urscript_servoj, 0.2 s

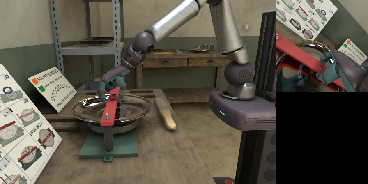R joints 4 23 21 102 -44 25 49, 592 106 914, 2 -1 -100, 100 -2 2, 32, tips 15 23 124, 24 70 126, 7 70 125, -10 42 56, -22 42 51. Torso joints 570. Base. Camera 530 814 1147, -5 -96 -28, -100 5 -1
servoj([0.0761, 0.4020, 0.3723, 1.7715, -0.7660, 0.4329, 0.8503])
rq_move(169)
set_thumb([0.015, 0.023, 0.124])
set_index([0.024, 0.070, 0.126])
set_middle([0.007, 0.070, 0.125])
set_ring([-0.010, 0.042, 0.056])
set_little([-0.022, 0.042, 0.051])
set_torso([0.570])
set_base([0.000, 0.000, 0.0000])

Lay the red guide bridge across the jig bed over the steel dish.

servoj([0.0809, 0.3966, 0.3783, 1.7692, -0.7584, 0.4394, 0.8420])
rq_move(149)
set_thumb([0.015, 0.019, 0.124])
set_index([0.024, 0.075, 0.126])
set_middle([0.007, 0.075, 0.125])
set_ring([-0.010, 0.041, 0.056])
